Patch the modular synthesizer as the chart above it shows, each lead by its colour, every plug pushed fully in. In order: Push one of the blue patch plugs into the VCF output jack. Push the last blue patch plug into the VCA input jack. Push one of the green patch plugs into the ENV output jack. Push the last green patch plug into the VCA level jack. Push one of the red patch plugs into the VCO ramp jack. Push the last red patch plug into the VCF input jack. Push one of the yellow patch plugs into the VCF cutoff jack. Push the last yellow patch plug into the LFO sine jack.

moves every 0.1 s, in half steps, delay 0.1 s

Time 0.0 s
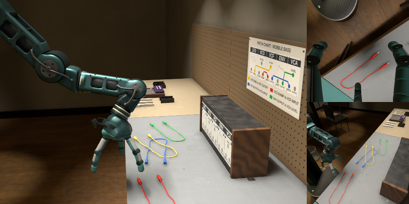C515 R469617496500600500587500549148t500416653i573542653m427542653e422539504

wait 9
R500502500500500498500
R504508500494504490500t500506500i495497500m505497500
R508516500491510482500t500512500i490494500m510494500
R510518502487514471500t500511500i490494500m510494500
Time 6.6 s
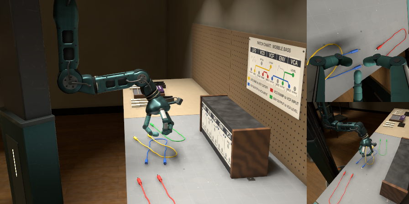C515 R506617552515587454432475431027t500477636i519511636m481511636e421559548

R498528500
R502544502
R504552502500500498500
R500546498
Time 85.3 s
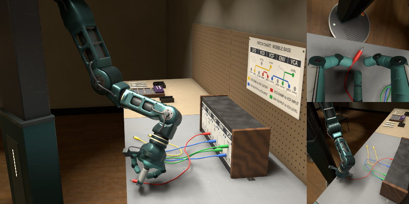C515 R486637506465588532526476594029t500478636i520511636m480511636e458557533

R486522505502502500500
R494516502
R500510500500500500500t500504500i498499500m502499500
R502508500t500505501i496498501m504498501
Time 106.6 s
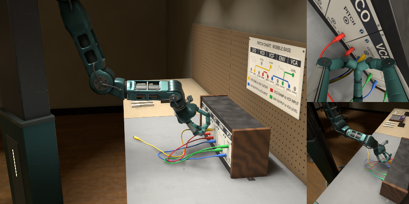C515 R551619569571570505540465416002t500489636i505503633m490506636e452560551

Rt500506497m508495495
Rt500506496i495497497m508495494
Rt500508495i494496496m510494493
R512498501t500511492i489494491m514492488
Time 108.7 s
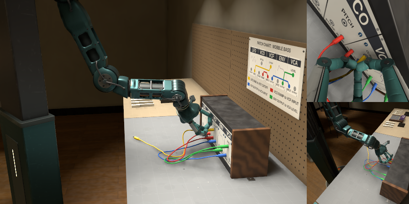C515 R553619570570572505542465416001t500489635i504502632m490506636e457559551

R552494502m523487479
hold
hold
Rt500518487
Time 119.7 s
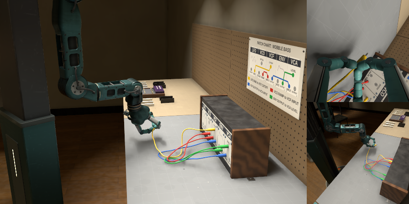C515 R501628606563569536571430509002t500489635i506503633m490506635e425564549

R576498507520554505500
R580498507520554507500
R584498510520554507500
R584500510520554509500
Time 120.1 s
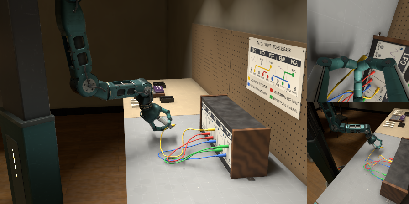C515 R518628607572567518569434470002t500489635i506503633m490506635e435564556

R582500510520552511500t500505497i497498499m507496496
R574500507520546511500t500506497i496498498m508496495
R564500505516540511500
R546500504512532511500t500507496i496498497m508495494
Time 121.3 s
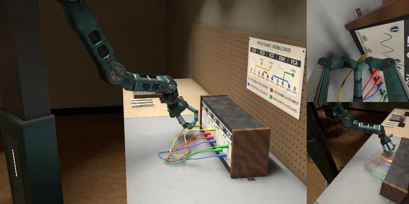C515 R543629609566575492545453424002t500490636i505503634m491505636e459556569

R508506496
R508504496
R510502498
R512500501
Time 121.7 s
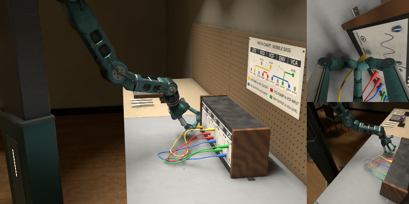C515 R546630608568573492543452424002t500490636i505503634m491505636e461555569

R512498503
hold
Rt500506496i496498498m508496494
Rt500507496m509495494
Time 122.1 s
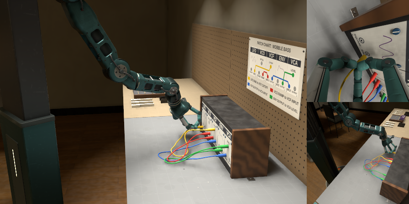C515 R547630608568573492543452424002t500490636i505503633m491505636e462554570

Ri495497497m509495493
R508498500t500509494i493496495m511493491
R512498501t500514489i486492488m518490484
R518498501t500518485i482489482m523487477
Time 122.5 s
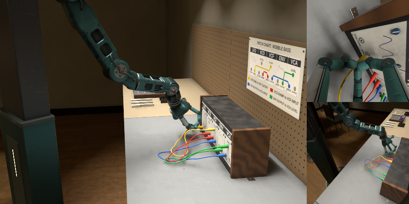C515 R547630608567573492543452424001t500490637i505503633m491505637e463554570

R524498503
R524498503
R528494503t500519485
R532494503
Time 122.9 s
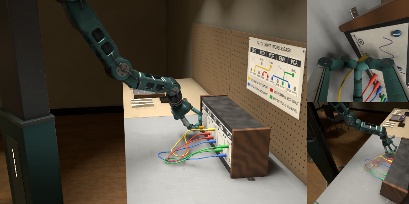C515 R548630609567574492544452424001t500490636i504502633m491505636e465553571

R538496504
R542496504
R542496504
R546496504
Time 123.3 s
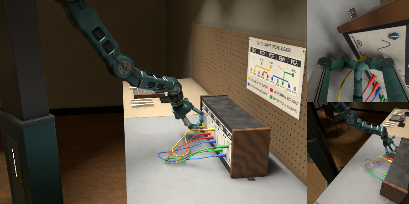C515 R549630609567574492544452424001t500490636i504502632m490506636e468551572

hold
R546496504i483490484
hold
hold
R536498504t500517487i485491486m521488480
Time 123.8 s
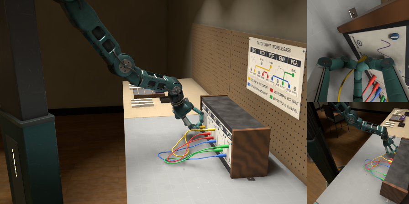C515 R549630609566575492544452424001t500490636i504502632m490506636e469550573

R526498503t500508494i494497496m512493490
R516500503t500497499i506504503m500500498
R506502500t500493501i511506505m495503501
R500502500m495503501
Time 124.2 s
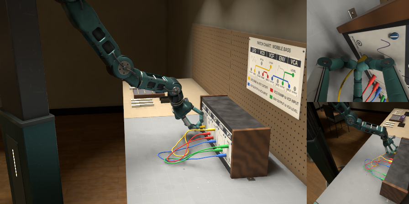C515 R550630609567574492543452424002t500489635i504503631m490506635e466552572

R492502500i511506506m495503501
R488500499i508505504m498501500
R490498500i506504503
R494500500i501500500
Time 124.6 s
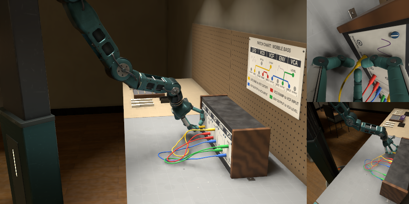C515 R549630609568573492543452424018t500483637i516509637m485509636e464553571

Ri498499499
R500500498i497498499
hold
hold
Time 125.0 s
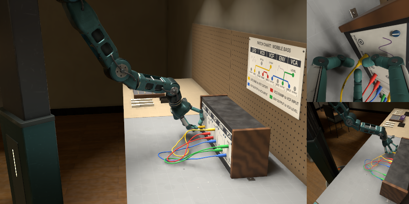C515 R548630609568573492543452424019t500483637i516509637m485509636e463554570

R484488499502500496500t500497500i502501500m497502501
R466474499504498494500t500492500i507504500m492504501
R448460494504498496500t500486500i512507500m488507500
R438446493504498496500t500485504i515509506m485508506
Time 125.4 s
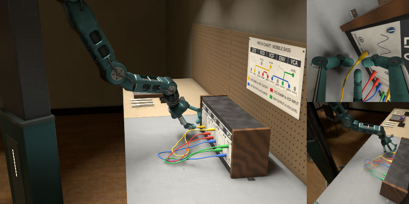C515 R544627609569572493542452423024t500479637i517510637m483510637e457557567

R428436493t500486509i514508509m487508509
R426430493500498500500i509505508
R426424493498498502500t500495505
R430422493496500502500
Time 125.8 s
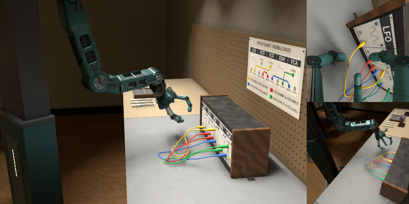C515 R530614607570571496543453423060t500462644i533519645m467519645e442562560

R438428493496502504500
R448436494496504504500
R464446496
R478460499498504502500
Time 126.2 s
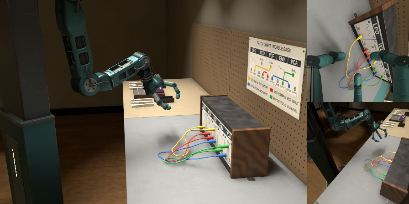C515 R516598605569572494544452424063t500460646i534520646m466520646e434564555

R490478500
R498492500
hold
hold
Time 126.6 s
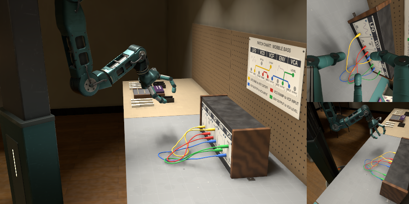C515 R513592605568573492543452424063t500460646i534520646m466520646e434564556

R518516503496502504500t500504495i495497492m505497492
R536532506496502506500t500512491i490494491m510494491
R554550506500500500500i490494492m510494492
R564566507504496494500t500508495i491495497m509495497
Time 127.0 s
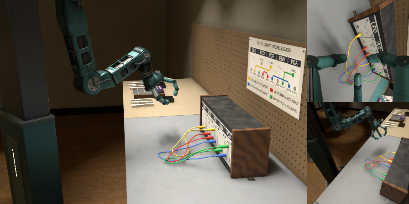C515 R518597606566574490543451424047t500468640i528516639m472516638e437563558

R572578507507494488500i492495499m508495499
R576584507507494486500t500502499i493496499
R572582505505494488500t500503500m505497500
R562570505500496492500t500505500i496497500m505497500
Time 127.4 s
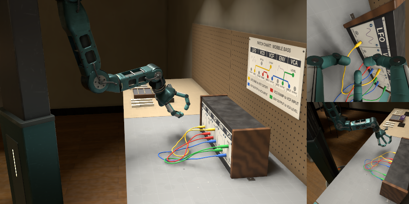C515 R534614607572569495542451424030t500474636i518511637m481511637e443562561

R548556504498498498500t500505500
R534540503498498502500t500505500
R516522501t500504500
R504506500500500502500t500500499m501500499
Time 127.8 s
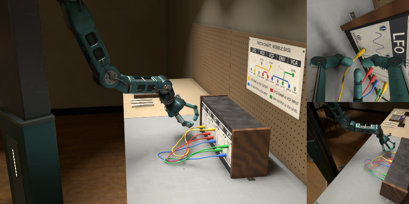C515 R543625608573568495542449425020t500480637i515509637m485508637e453559565

Rt500502498i495497497m504497497
Rt500502500i499500500m499500500
Rt500503499i497498498m502499498
R504506502t500502501i502501501m498501501
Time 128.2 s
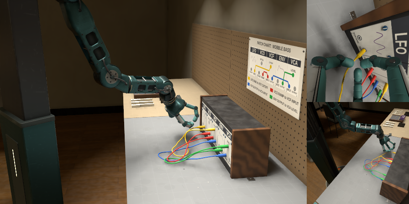C515 R543625608573569495543449425015t500482636i513507636m487508635e454558566

R510510502
R512512501t500500501
R510512500
R510512502
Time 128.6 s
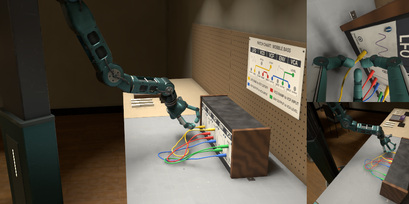C515 R545628608573569495543449425016t500483636i514508636m486508636e456557567

R512512503t500503500i498499500m502499500
R510508500t500505500i496498500m504498500
R508502500t500505500
R504500500t500505500i496498500m504498500
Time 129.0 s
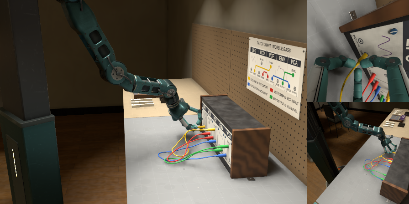C515 R547629609573569495543449425011t500487636i512507636m488507636e460556568

R504500500t500504500i496498500m504498500
Rt500505500i496498500m504498500
R504498500t500502500i496498500m502499500
Rt500499500i496498500m499500500
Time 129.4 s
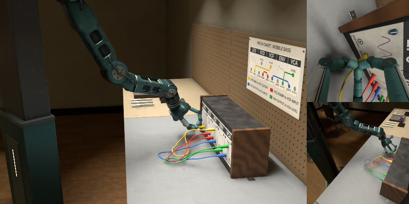C515 R548630609572569495543449425003t500491637i508505636m491505637e460555569

Ri496497500
Rt500501499i499500499m501499499
Rt500504498i497498497m505497497
R500502500t500505497i497498496m506496496
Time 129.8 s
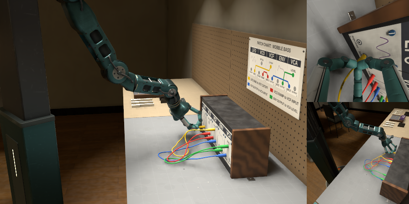C515 R548629609573569495543449425002t500490637i506503637m490506637e461555569

Rt500506496i496497496
Ri495497496m507496495
hold
Rt500507496i494497496m509495494
R506500502t500507495i493496495m509495493
R510500502t500508495m510494493
R516498503t500508494i492496494m511494492
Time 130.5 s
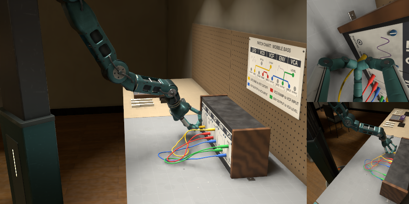C515 R548629609572569495543449425001t500490637i505503635m490506637e461555569

R522498503500500500500t500509494i492495493
R526498503i491495493m512493491
R530498503502500500500t500510494m512493490
R534496503502500500500i490494493m513492490
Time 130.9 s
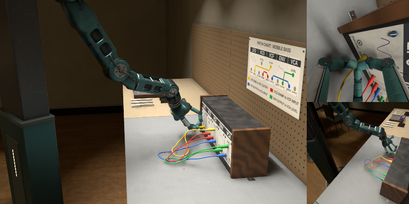C515 R549630609571570495544450425001t500490636i505503634m490506637e463554570

R538496506t500511493i490494493m514492489
R542496506500500498500i489494492m515492488
R544496506t500512492
Ri488493491m516491487
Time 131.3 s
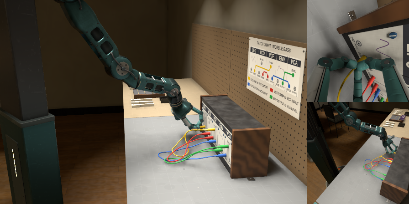C515 R550630609570571495545451425001t500490636i505503633m490506637e466552571

R544496506t500513492
Rt500513491m517490486
Rt500514491i487492490m518490486
R542496506
R534498505t500509494i492495494m513492490
R526498503t500500498i502501500m504498496
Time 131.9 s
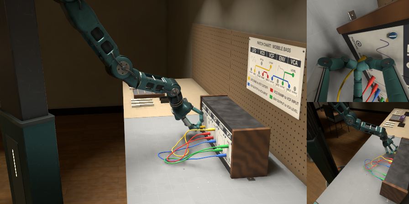C515 R550630609570571495544451425002t500490636i505503633m490506636e467552571

R518500503t500494500i509505503m496502500
R510500502t500493501i510506504m495503501
R502500502t500494502i512507506m495503502
R494500500
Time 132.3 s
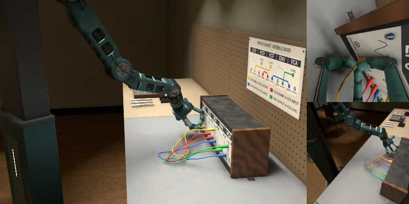C515 R551630609571570495544450425009t500485635i508505633m487507636e465553570

R494500502t500500501i509505505m499500501
R492500502i507504504
R492498502m501500500
R494498498
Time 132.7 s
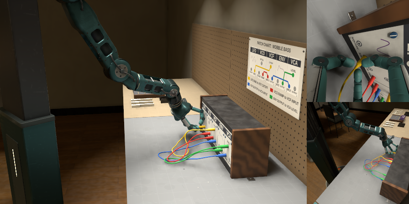C515 R549630609571570495543450425019t500483637i517510637m485509637e463554570

R496500498i498499499
Ri496498498
hold
hold
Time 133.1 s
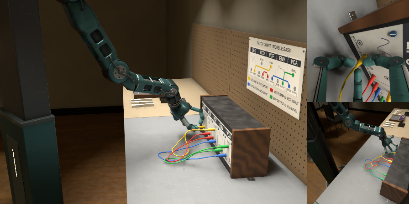C515 R548629609571570495544450425019t500483637i517510637m485509637e462555569

R484490497502500498500t500497500i501501500m498501500
R466474497504498496500t500491500i507504500m493504500
R448458496504498496500t500486500i511507500m488507500
R436446493502498496500t500485504i515508506m485509506
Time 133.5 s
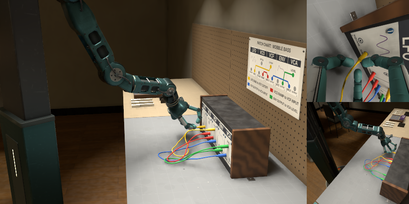C515 R545627609572569497544451425023t500480637i517510637m483510637e456557566

R428436493502498496500t500486509i514508510m486508510
R426428493500498498500m491505508
R426422493498498502500
R430422493498500504500t500499501
